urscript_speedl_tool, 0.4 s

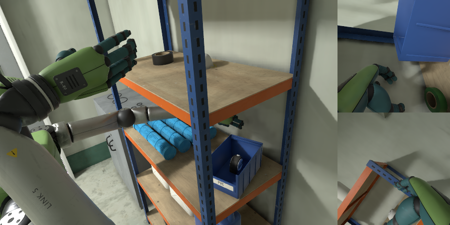R -143 57 437, 6 -14 99, 99 -12 -8, 96, tips 15 -12 123, 21 106 124, 4 106 125, -13 107 122, -28 104 102. L 244 594 959, 57 69 45, -75 21 63, 54, tips 15 -12 125, 24 -81 126, 7 -81 126, -10 -40 66, -21 -39 59. Camera 717, -6 44 89, 99 14 0

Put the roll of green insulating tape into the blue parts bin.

speedl(in_tool([0.000, 0.000, 0.000, 0.00, 0.00, 0.00]), a=5) # right
rq_move(0) # right
set_thumb([0.000, 0.000, 0.000]) # right
set_index([0.000, 0.000, 0.000]) # right
set_middle([0.000, 0.000, 0.000]) # right
set_ring([0.000, 0.000, 0.000]) # right
set_little([0.000, 0.000, 0.000]) # right
speedl(in_tool([0.021, 0.037, 0.057, -0.10, -0.06, 0.05]), a=5) # left
rq_move(110) # left
set_thumb([0.000, 0.000, 0.000]) # left
set_index([0.000, 0.000, 0.000]) # left
set_middle([0.000, 0.000, 0.000]) # left
set_ring([0.000, 0.000, 0.000]) # left
set_little([0.000, 0.000, 0.000]) # left
